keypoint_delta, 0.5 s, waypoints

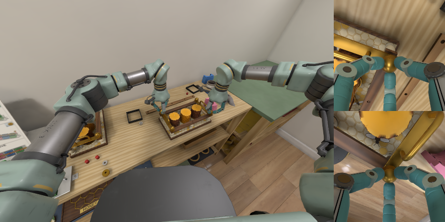R 258 454 452, 0 100 0, 86 0 50, 17, tips 0 -17 146, 16 7 146, -13 7 146. L -32 454 459, 0 100 0, -98 0 19, 17, tips 0 17 146, 14 -9 146, -14 -7 146. Base. Head -4 45. Camera 554, 0 71 70, 100 0 0

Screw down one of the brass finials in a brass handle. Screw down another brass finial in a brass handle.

R501500501514501532483501467t500509496i486495493m511494494 L500500501533501514466501485t500488494i486511491m515506492 B500500500
